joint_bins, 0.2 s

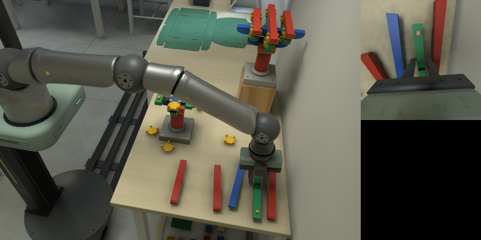R joints 1 77 -13 33 15 64 81, 796 -55 780, 12 0 -99, 99 0 12, 31. Torso joints 486. Base. Camera 658 -592 1524, -14 70 -70, 98 20 1

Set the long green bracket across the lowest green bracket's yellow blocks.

128 130 128 128 128 126 128 72 128 128 128 128
